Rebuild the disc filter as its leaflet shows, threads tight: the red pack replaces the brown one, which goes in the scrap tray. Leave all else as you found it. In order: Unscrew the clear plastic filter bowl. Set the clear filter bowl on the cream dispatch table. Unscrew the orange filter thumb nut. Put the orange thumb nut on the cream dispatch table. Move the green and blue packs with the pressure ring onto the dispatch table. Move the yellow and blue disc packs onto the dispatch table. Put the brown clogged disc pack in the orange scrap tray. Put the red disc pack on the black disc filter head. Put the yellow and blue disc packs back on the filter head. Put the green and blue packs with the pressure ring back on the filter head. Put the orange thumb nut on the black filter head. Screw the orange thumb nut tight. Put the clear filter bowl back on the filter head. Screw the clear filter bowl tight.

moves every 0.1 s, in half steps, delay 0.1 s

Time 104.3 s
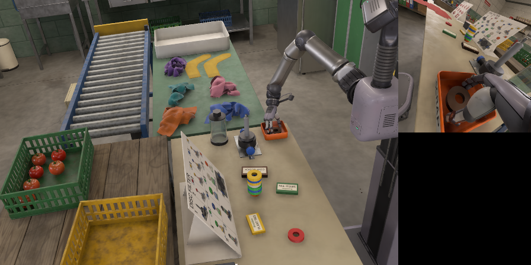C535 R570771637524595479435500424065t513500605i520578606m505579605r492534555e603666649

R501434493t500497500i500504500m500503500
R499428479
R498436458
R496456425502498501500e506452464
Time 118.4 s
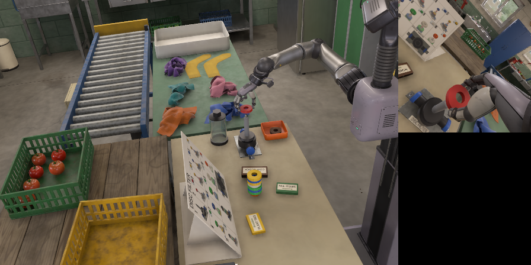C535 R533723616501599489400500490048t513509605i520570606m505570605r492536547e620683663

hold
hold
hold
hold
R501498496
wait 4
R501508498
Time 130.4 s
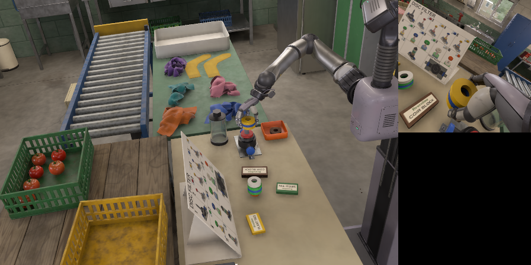C535 R532727589503593462400500491048t513508605i520568605m505569605r492536547e609673656

R506484620
R506492605
R503498585t502524496i499490499
R504500559
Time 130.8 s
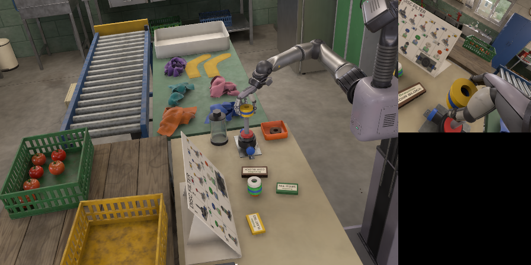C535 R533724609503593462400500491048t513508604i520568605m505569605r492536547e620684663

R503500538
R501498521
R500498510
hold
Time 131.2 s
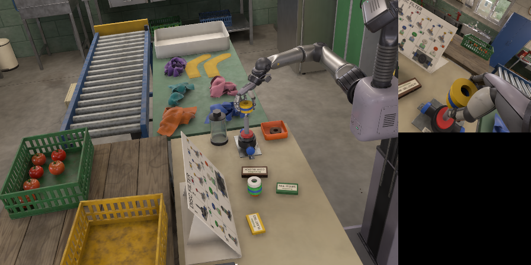C535 R533724615503593463400500491048t513508605i520568605m505569605r492536547e623688665

hold
hold
R501510498
R500520500
R500534500
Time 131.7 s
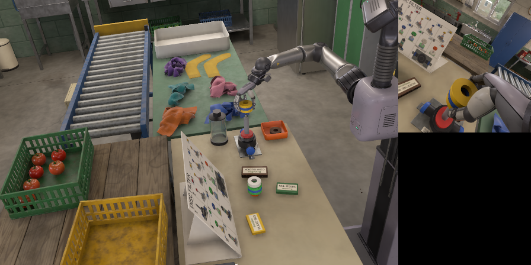C535 R533725616503593463400500491048t513508605i520568605m505569605r492536547e623688665

R500542500
R500546500
R498544499
R501544498
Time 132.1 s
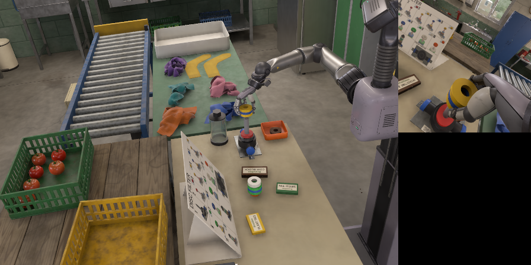C535 R533731616503593463400500491048t513508605i520568605m505569605r492536547e623689665

R500544497
R501546498
R501548498
R501558498
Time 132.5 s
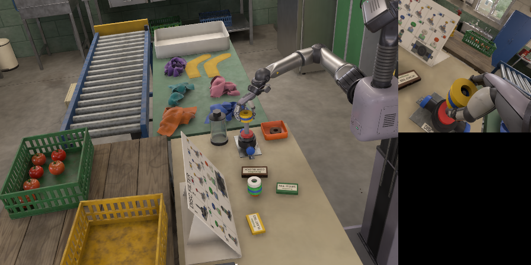C535 R533738616503593463400500491048t513508605i520568605m505569605r492536547e623690665

R501566498
R501568498
R501562498
R501548498t500523496
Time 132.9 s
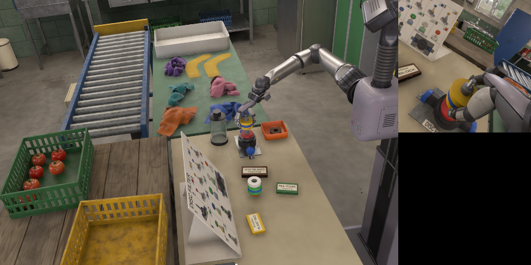C535 R533748616503593463400500491048t514508605i520569605m506569605r492536547e621690664

R501534498t500518498i499492499m500491498
Rt500506500i500497500m500497500
R501508498t500499500i500501500m500501500
Rt500498500i500502500m500502500
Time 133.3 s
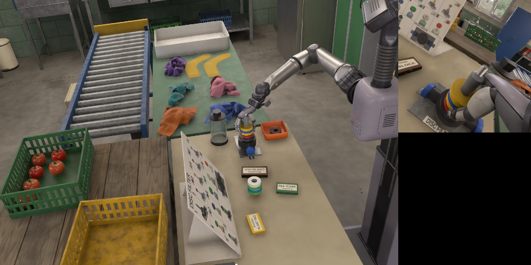C535 R533755616503593463400500491049t513507605i520569605m506569605r492536547e619689663

Rt500497500i500503500m500503500
Rt500496500i500504500m500504500
Rt500490500i500511500m500511500r500499504
Rt500492500m500509500r500498505
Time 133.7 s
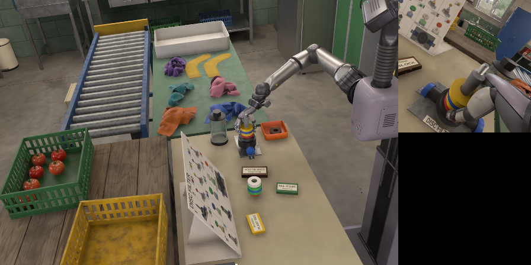C535 R533756616503593463400500491056t513504605i520572605m506573605r492536547e619689663

Rt499496500r500498506
Rr500499504
Rr500500503
Rr500500502
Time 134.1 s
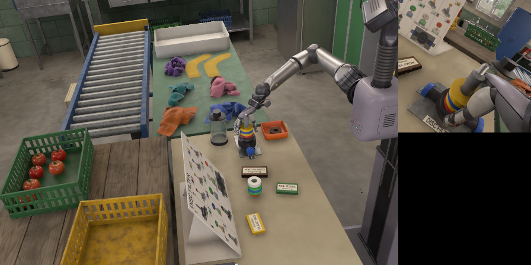C535 R533756616503593463400500491072t513496605i520582605m506581605r492534553e619689663

hold
hold
R501490498
R501476498
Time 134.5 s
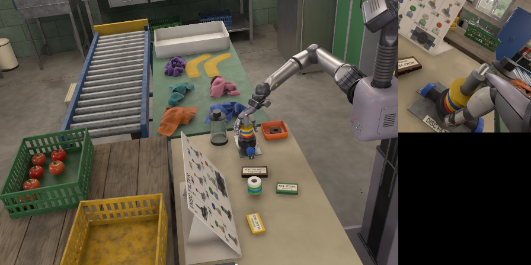C535 R533756616503593463400500491072t513497605i520582605m506581605r492534555e619689663

R500450497
R500428497
R500406497
R503394497
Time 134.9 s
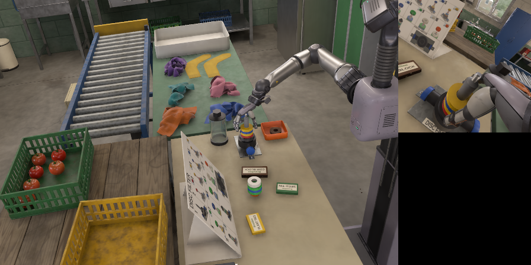C535 R533749616503593463400500491072t513497605i520582605m506581605r492534555e621690664

R502392494
R501400486
R501422467
R498446442
